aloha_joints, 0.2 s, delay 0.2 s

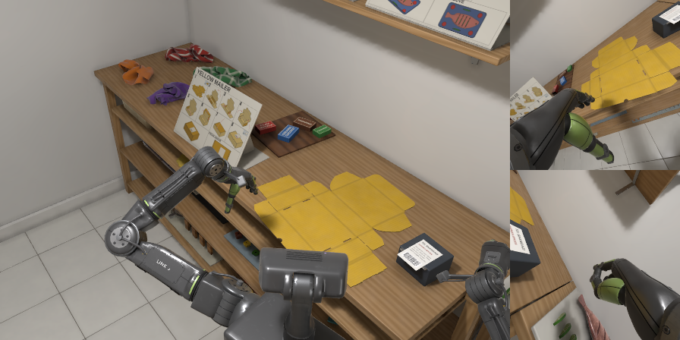R joints 78 50 -59 109 32 -64 32, 619 -221 1008, 63 -18 -76, 76 36 54, 0, tips 33 78 94, 28 107 124, 5 40 64, -10 37 59, -22 38 55. L joints 53 112 -18 114 109 -81 16, 317 441 1052, 0 0 -100, -100 0 0, 96, tips 15 12 123, 21 -106 124, 4 -106 125, -13 -107 122, -28 -104 102. Torso joints 267. Base. Camera -482 -328 2022, 59 53 -61, 66 -75 0
[0.931, 1.952, -0.318, 1.986, 1.903, -1.416, 0.275, 1.00, 0.015, 0.012, 0.123, 0.021, -0.106, 0.124, 0.004, -0.106, 0.125, -0.013, -0.107, 0.122, -0.028, -0.104, 0.102, 1.366, 0.878, -1.036, 1.897, 0.564, -1.114, 0.553, 0.00, 0.033, 0.078, 0.094, 0.028, 0.107, 0.124, 0.005, 0.040, 0.064, -0.010, 0.037, 0.059, -0.022, 0.038, 0.055, 0.267, 0.000, 0.000, 0.000]

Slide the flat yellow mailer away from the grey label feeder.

[0.931, 1.951, -0.317, 1.986, 1.903, -1.416, 0.275, 1.00, 0.015, 0.012, 0.123, 0.021, -0.106, 0.124, 0.004, -0.106, 0.125, -0.013, -0.107, 0.122, -0.028, -0.104, 0.102, 1.320, 0.879, -0.983, 1.865, 0.652, -1.330, 0.826, 0.00, 0.033, 0.078, 0.095, 0.029, 0.111, 0.121, 0.005, 0.040, 0.064, -0.010, 0.038, 0.059, -0.022, 0.037, 0.055, 0.267, 0.000, 0.000, 0.000]
